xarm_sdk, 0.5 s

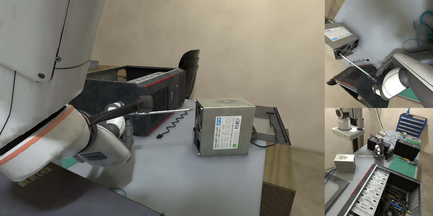R 295 630 137, 85 50 13, 18 -4 -98, 24, tips 21 45 176, 30 90 178, 6 90 178, -17 88 171, -40 88 155. Camera -50 318 314, 82 46 -33, 49 -87 -1
arm.set_servo_cartesian([294.8, 629.8, 136.6, -82.2, -6.9, -60.4])
arm.set_gripper_position(148)
arm.move_thumb(21.4, 44.9, 176.1)
arm.move_index(30.4, 89.9, 178.3)
arm.move_middle(5.7, 89.9, 178.0)
arm.move_ring(-17.4, 88.5, 171.3)
arm.move_little(-39.6, 88.3, 155.4)

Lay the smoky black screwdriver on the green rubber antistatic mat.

arm.set_servo_cartesian([313.3, 653.6, 197.3, -89.7, 17.4, -80.9])
arm.set_gripper_position(55)
arm.move_thumb(23.8, 63.7, 170.2)
arm.move_index(29.5, 76.8, 174.3)
arm.move_middle(5.8, 86.0, 176.4)
arm.move_ring(-17.1, 86.5, 170.1)
arm.move_little(-39.5, 89.2, 155.5)
